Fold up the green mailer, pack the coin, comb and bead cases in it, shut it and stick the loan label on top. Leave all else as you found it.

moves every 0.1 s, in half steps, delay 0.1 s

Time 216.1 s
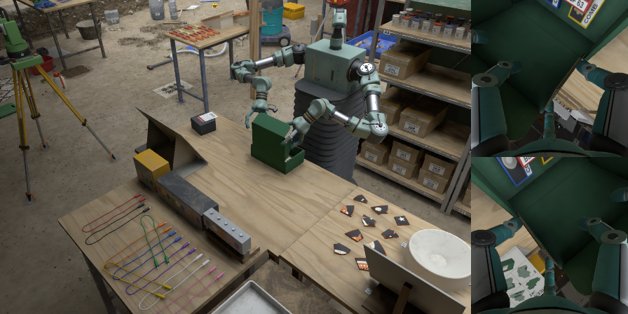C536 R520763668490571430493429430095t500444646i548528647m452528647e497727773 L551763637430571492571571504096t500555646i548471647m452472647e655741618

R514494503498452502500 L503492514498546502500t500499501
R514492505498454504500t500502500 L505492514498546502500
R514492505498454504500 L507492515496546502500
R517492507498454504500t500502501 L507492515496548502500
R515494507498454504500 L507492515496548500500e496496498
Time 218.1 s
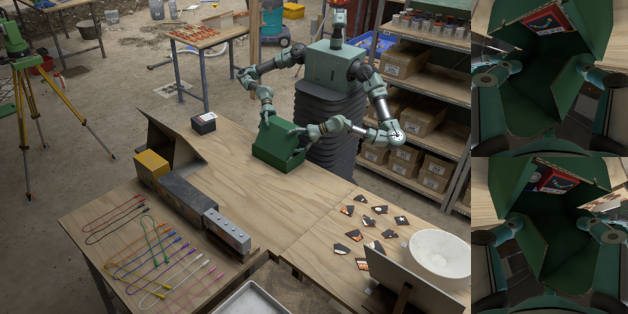C536 R537776681503543410572436473096t500445647i548528647m451530647e508753799 L565776652409542506524563426096t500555647i548471647m451471647e685763634

Rm504498500
R502502504496500504500t500501500 L502502504496500504500t500501500m502501500
Rm504497500
Lm502501500
Rt500500499m504497500 L500498502
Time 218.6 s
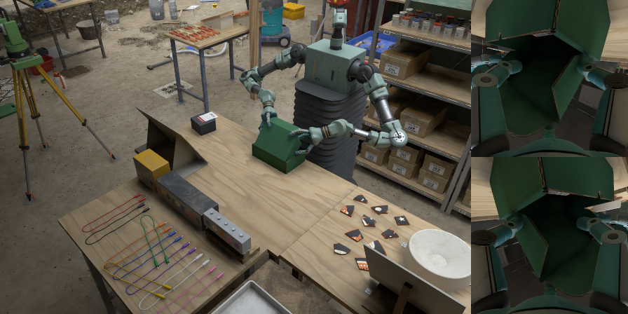C536 R537777682501538408576439476096t500445647i548528647m451530647e511756802 L566777653407538505521561423096t500556646i548471647m451472647e688766637

R486492521m504496500
R460480553
R436470585
R430466602500502498500t500500501
R442466585505508492500t500499501m499500500
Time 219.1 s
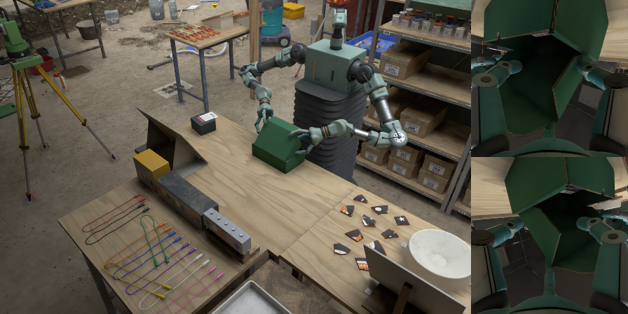C536 R529774693501538408576439476093t500445646i548528647m455526647e510745815 L565777653407538505521561423096t500556646i548471647m452472647e688766637

R464468553515518483500m497502500
R483468519522526476500
R494470504526530474500
R498470500528530472500
R496470500528530472500
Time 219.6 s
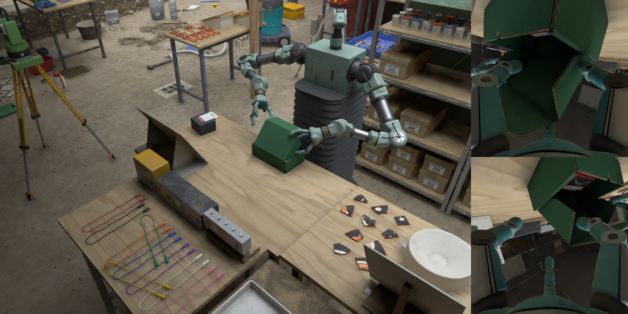C536 R523768700493552415560434455096t500444647i548528647m452528647e507736817 L565777653408538505521561423096t500556647i548471647m452472647e688766637

R496468502528530472500 Lt500499500
R496470500528530472500
R496470500528530472500
R496470500528532472500
R494470500528532472500
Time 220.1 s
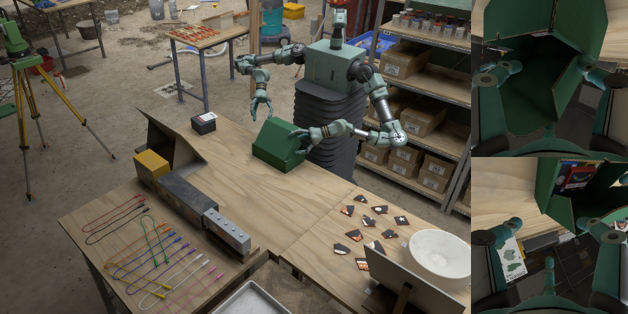C536 R522763700489569429533435431096t500444647i548528647m452528647e501731806 L565777653408538505521561423096t500556646i548471647m452472647e688766637

R496470500528532472500 Lm502502500
R494470500528530470500
R494468500528530470500
R494470500528530470500
R496470500528532472500
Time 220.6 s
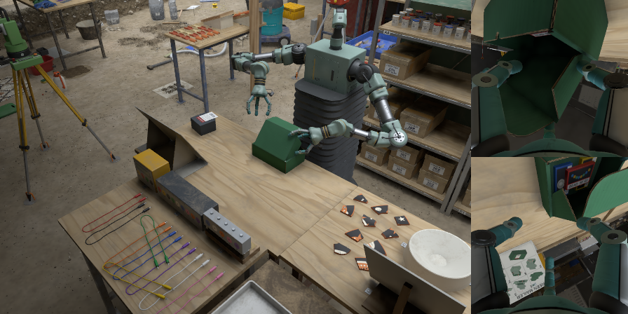C536 R520758700491584447503447415096t500444647i548528647m452528647e497722794 L565777653407538505521561423096t500556646i548471647m451472647e688766637

R505474490528532476500
R524478470529534480500
R539482453529536484500
R548486442529538486500
R550486440529538486500 Lm502501500
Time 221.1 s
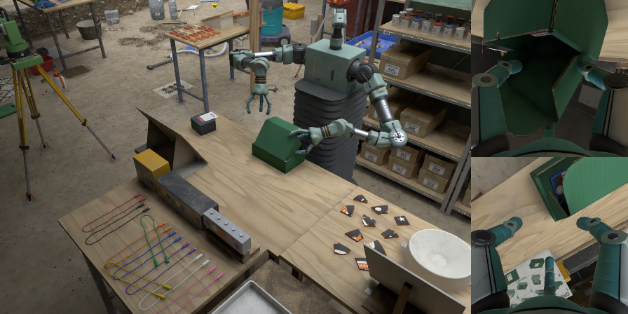C536 R525754695494594467474467409096t500444647i548528647m452528647e495710775 L565777653408538505521561423096t500556646i548471647m451472647e688766637

R552488442529538486500 Lt500499501
R550486442529538484500
R550488442529538486500
R548486442529538486500
R550488442529538486500
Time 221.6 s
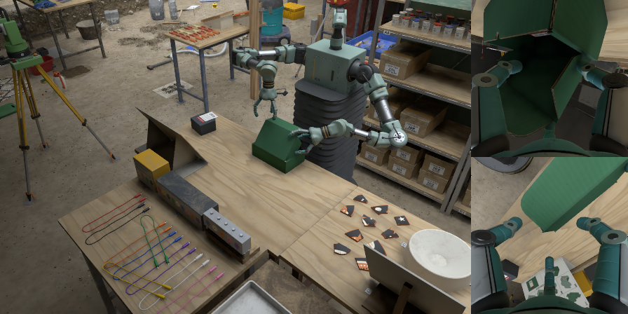C536 R535752683499599490447490416096t500444647i548528647m452528647e501697750 L566777653408538505521561423096t500556647i548471647m451472647e688766637

R550490442527538486500 Lt500500499
R550494440527536486500
R553510434521528488500
R558534423515516491500
R553552432508506493500e552548414
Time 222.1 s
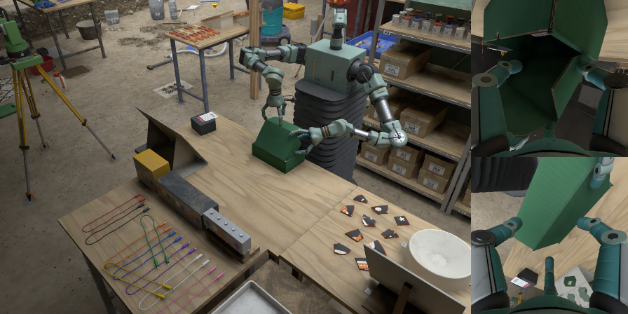C536 R546753669508599508429511430096t500444647i548528647m452528647e513692729 L566777653407538505521561423096t500556646i548471647m451472647e688766637

R537562457504500496500
R517550485
R504530502500500498500
hold
hold
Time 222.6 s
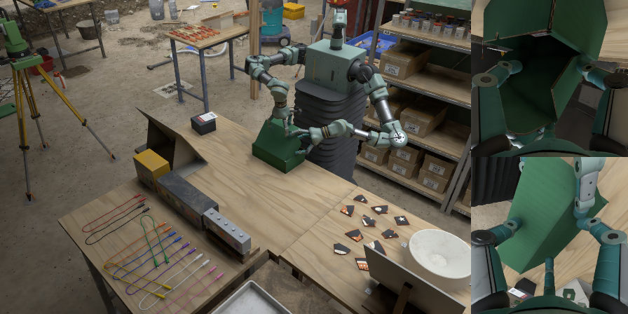C536 R551763664510599510429514431096t500444647i548528647m452528647e517699722 L565777653407538505521561423096t500556646i548471647m451472646e688766637

R500498502
hold
L506496498
L534486475
L566474449
L591468431
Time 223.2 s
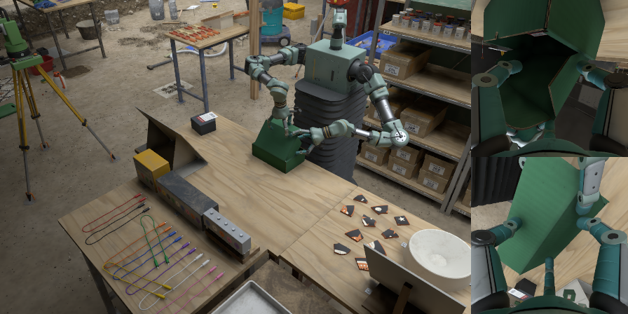C536 R551763663510599510429514431096t500444647i548528647m452528647e517699722 L570776649407538505521561423095t500556646i548471647m452473647e693761635

L593470427502498496500
R502500506498500502500 L561476437509492485500m499499500
R503504508496500502500 L524480448514486473500
R503508508494500504500t500501500 L493484460519482464500
R503508508494500504500 L483484463521482462500
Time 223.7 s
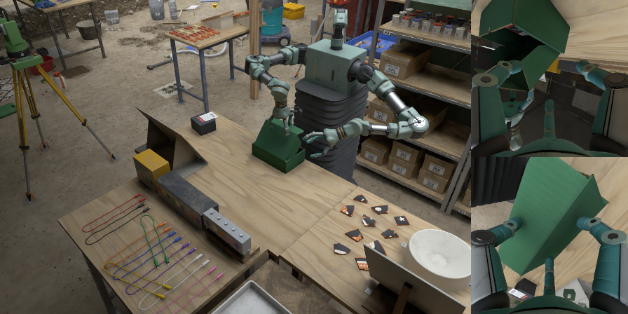C536 R551763664509599508429512431096t500444647i548528647m452528647e516700723 L581772636412548502533562429096t500556646i548471647m452472647e703742628

R505508508494500504500 L481486463521482460500
R505508508494500504500 L483484461521480460500
R507508510496500504500 L483486461521480460500
R505508508496500506500 L483486463521480460500
R505508508496500506500t500499499 L483486463521480460500
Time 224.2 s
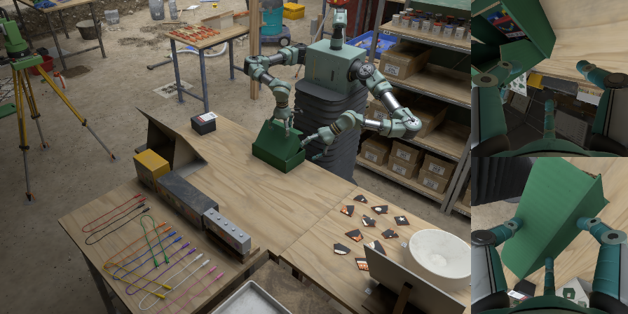C536 R552765665506600505429508430095t500445647i549528647m452528647e516700724 L578770627429571500559560446096t500556646i548471647m452472647e689737621

R505508508494500504500 L481486461521480460500
R507508510494500504500 L481486461521480460500
R507508510494498504500t500499500i500499500 L481486461519482460500
R507508508496498504500 L483486461519482460500
R505508508496500504500t500499501 L481488463519482460500
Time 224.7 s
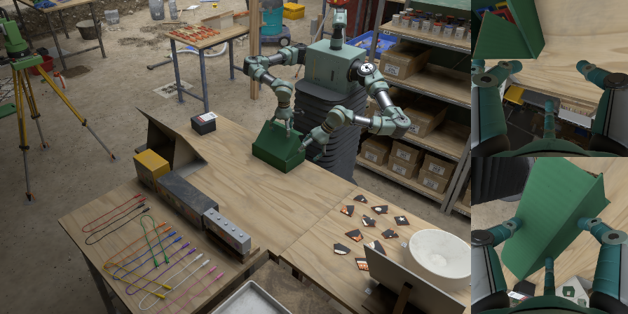C536 R553767665502600501429503430096t500444646i549529646m452528647e515701724 L575768619452587504581546464096t500556646i548471647m452472647e673730615

R505508508496500504500t500500501 L466500471517484465500
Ri500498500 L444516482514488467500
R502504506 L418538498510494471500
L398552510506498475500
Rt500501500i499498500 L385562519504500478500
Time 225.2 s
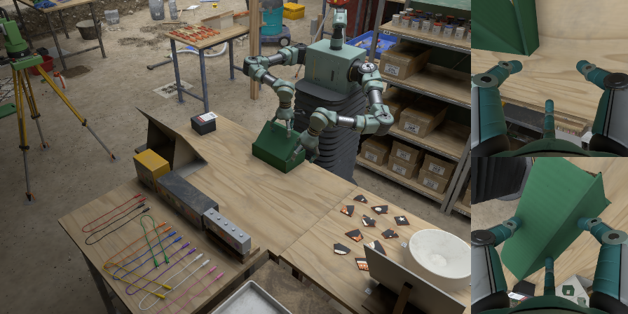C536 R554768666500600500429500430097t500443647i549529646m452528647e515701725 L563773615473596511592529474096t500556646i548471647m452472647e649726615

L383564523502502480500
L389556543501502486500
Ri499497501 L397544564499500492500
Rt500502500 L402534586
L409532597
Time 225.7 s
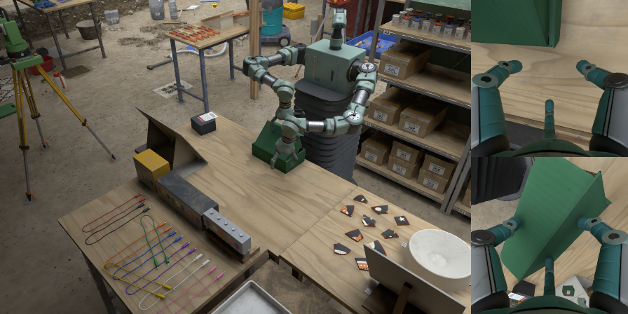C536 R554768666500600500428500430097t500443647i549529647m452528647e515701725 L540785624483598513595520474096t500556646i548471647m452472647e621730625

L421544600498500500500
L437554595
L465546571
Ri498497500 L489524545
hold
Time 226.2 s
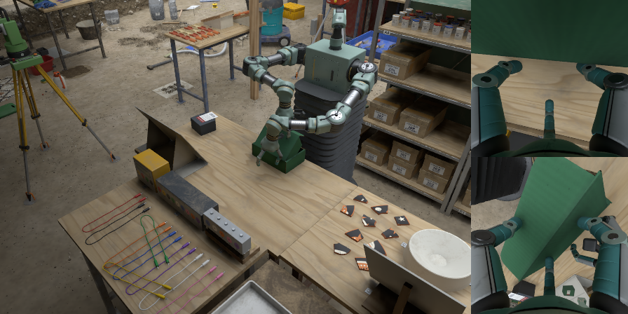C536 R553768666501600499428500430096t500444647i549528647m452528647e515701725 L528794641483598512595519474096t500556646i548471647m452472647e609735634

hold
Ri498498500 Lt500501500
Rt500502500
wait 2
R500516500504500498500i499499500
R498530498506500496500t500503500 Lt500501501
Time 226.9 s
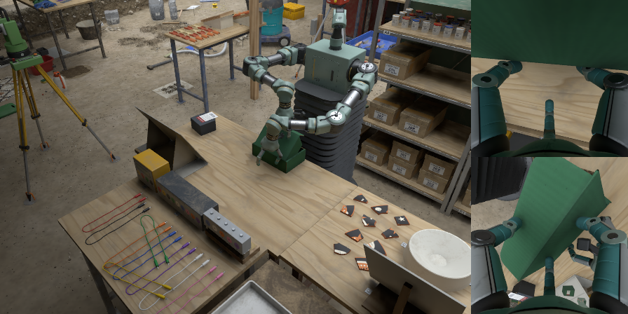C536 R553768666501600500429500430096t500443647i548527647m452528647e515702725 L529794641483598512594520474096t500556646i548471647m452472647e609735634

R496540498498500502500
R494538496489500513500i499499500
R494534494483500519500
R491530493485500517500
R491526493487500513500
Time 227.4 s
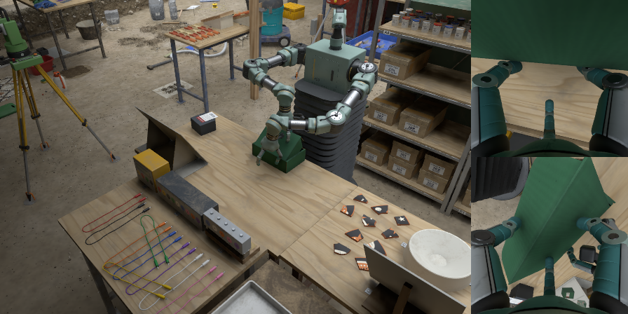C536 R552775665496600495429493430096t500443646i548528646m452528646e515706724 L529794641483598512594520473096t500556647i548471647m452472647e609735634

R492524495489500513500t500504500e500530500 Lt500501499e496504504
R496524498487500515500e502528498
R502522504485500517500i500500501
R507520508485500515500t500505501
R509516511487500513500i501501500 Lt500501500
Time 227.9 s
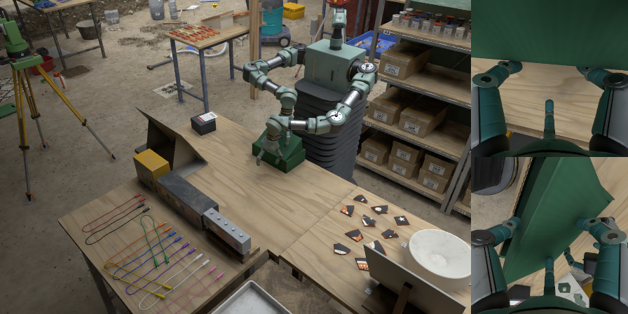C536 R551780664486598487430481431096t500443646i548528647m452528646e515710724 L529794641483598512594520473096t500556646i548471647m452472647e609735634

R509514511i501500500
R511510511
R517496519
R526482526t500504500i501497500
R528468530508500493500m500497500
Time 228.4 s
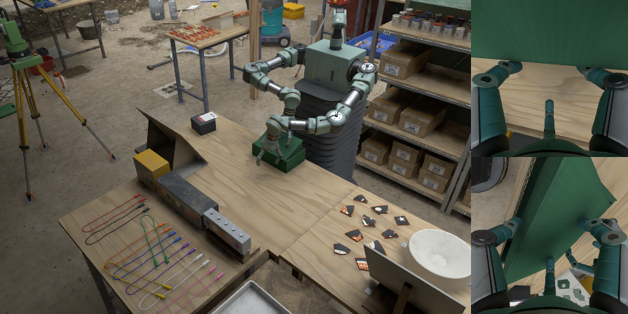C536 R553782666482597482431474432098t500444647i549531647m451530646e515709724 L529794641483598512594520474096t500556647i548471647m452472647e609735634

R528460526515500485500i500495500
R524454522520500478500t500498500
R521456518520500478500t500497500i499500500
R513468513515500485500 Lt500499500
R509482507509500491500t500498499m500501500
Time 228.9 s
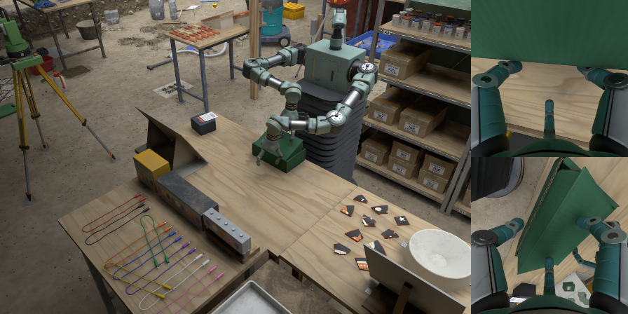C536 R559774671493599492429489430095t500446647i549527647m451528646e515703725 L529794641483598512594520474096t500557647i548471647m452472647e610735634

Ri500501500
hold
hold
R504520506 L512472473
R507542510 L524448444
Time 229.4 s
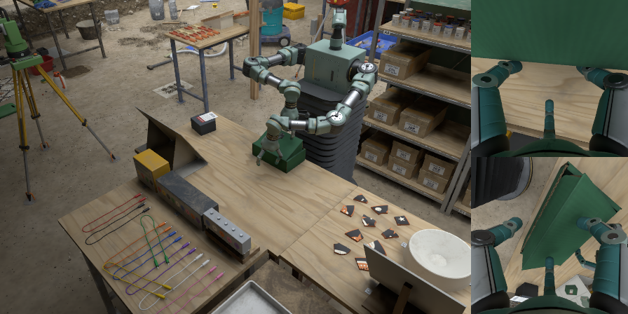C536 R559773672495600495429493430096t500444646i549528647m452528646e515703725 L529794641483598512595520474096t500556647i548471647m452472647e610735634

R509550511 L544428420
R509542507 L560428419
R507536508m500499500e500540500 L570430422
R507532508 L575432428500500502500
R504526506 L584438441501500508500
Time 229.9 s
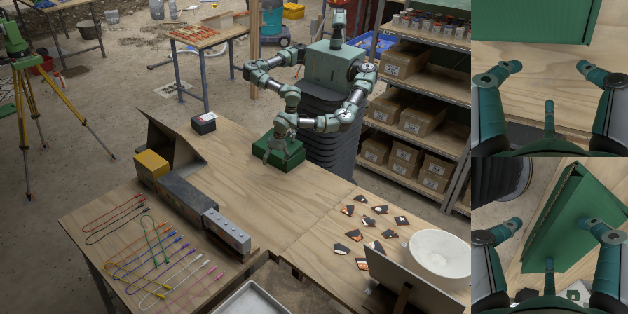C536 R561782673495600495429493430096t500444646i549528646m451528646e514710724 L539781626483598512594520474096t500556647i548471647m452472647e621727624

R502522506 L595446459501500516500
R502518504i500499500 L602452470502498522500
R502518504 L606454476502498524500
R502518504 L605454478502498526500
R502518504 L605456478500498526500e639514483
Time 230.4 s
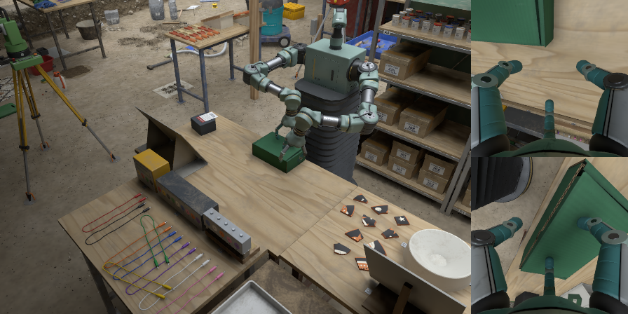C536 R561786674495600495429493430096t500444646i549528646m451528646e515713724 L558771617470595512591532475096t500556647i548471647m452472647e649726615

R502516504 L603456478500498526500
R502514504 L599458478500498522500
R502510504 L569468485501500516500
R500506504i500499501 L538482493
R500494504i500498501
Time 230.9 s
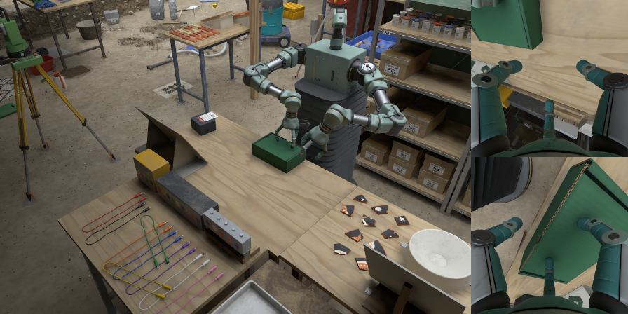C536 R562789674495600494429492430096t500444646i548529646m451528646e515715724 L577762613455588512585547476096t500556647i548471647m452472647e672726614

R498480504
R498468504
R496454504i500499500 L500496504
R484434521i500501500
R465418541498498500500 L500494506
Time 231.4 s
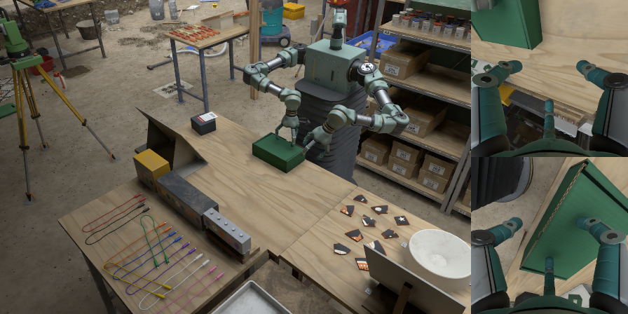C536 R561784674495600495429493430095t500444646i548527647m451528646e514710725 L578762612454588513585547476096t500556647i548471647m452472647e673726615

R448416554496492500500e457444567 L499494516498502498500
R442428555494482502500e454462578 L498492528498504494500
R442448551494470502500e456486580 L499488544497506490500
R445460544492462505500e460500577 L500484552497508488500
R447470540490458505500e460514581 L501482560495510488500
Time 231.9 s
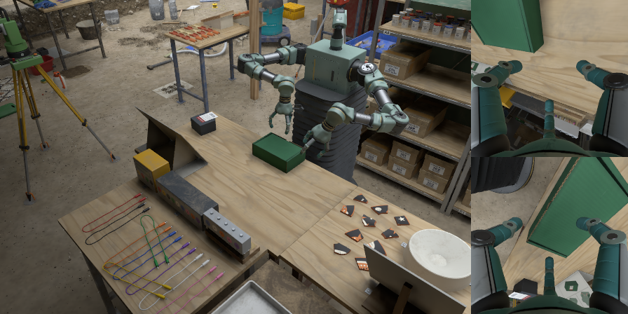C536 R551770684495599491437490423096t500444646i548528647m451528646e505702741 L578761617458590512586544474096t500556647i548471647m452472647e670725614

R447472540488456507500 L501482562495512486500
R445474540488454507500 L499484564495512486500
R445474540488454507500 L499484564495512486500
R445476540488456505500 L499484564495510486500
R445476540488456505500 L501482562495510486500
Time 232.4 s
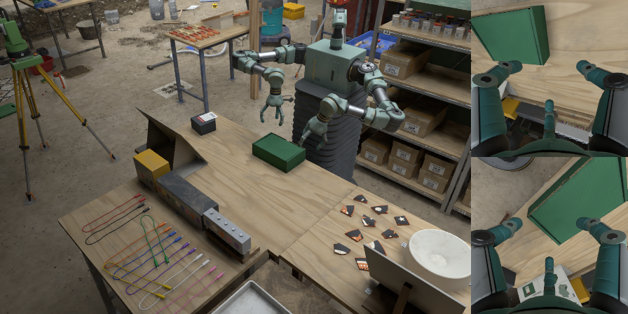C536 R539764691495598481465481408096t500444646i548528647m451528646e498705759 L578759629467594512587535465096t500556647i548471647m452472647e664720613

R445474540488456505500 L501482562495510486500
R449474538488458505500 L500484558495510488500
R464482529492470505500 L501488544497508492500
hold
R496496504498494502500
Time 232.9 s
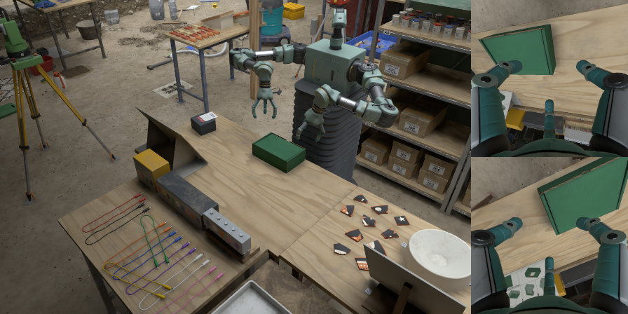C536 R529760698498596473493473404096t500444646i548528647m451528646e495708775 L578756641476596511587527458096t500556647i548471647m452472647e657715613

hold
hold
hold
R468498530498500500500t500508500i493496499m508496500 L500498502
R436500559496500500500t500512500i490494499m511494500
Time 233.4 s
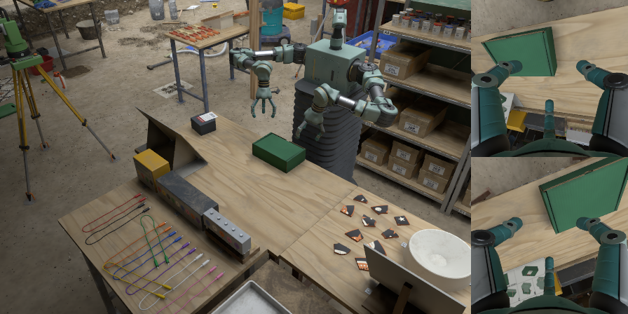C536 R529760698498596472494472404095t500444646i548528647m451528646e495708776 L578756641476596511587526458096t500556647i548471647m452472647e657715613

R406502585494502500500i490494500m511494500
R401504592492500501500t500511500i490494500m510494500
R399504592492500501500t500511500i490494500m510494500
R399504590492500501500t500511500i490494500m510494500
R401502590492502501500t500511500i490494500m510494500
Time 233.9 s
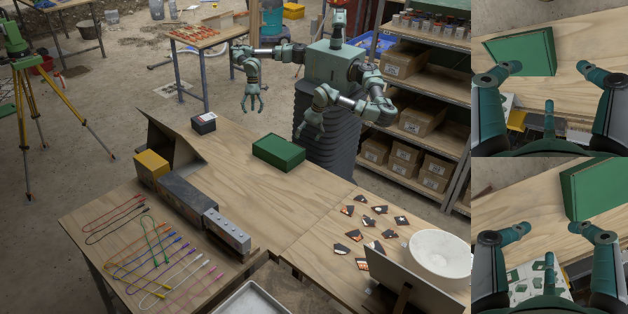C536 R510761714498595468494468406060t500462646i533519646m467519646e498712805 L578756641476596511587526458096t500556647i548471647m452472647e657715613

R401504590492502501500t500511500i490494500m510494500
R403502590492500501500t500503499i496498499m504498499
R401502590492500501500t500512495i484491493m516491493
R401502590492500501500t500502500i498499500m502499500
R401502590492500501500t500511497i487492495m513492495
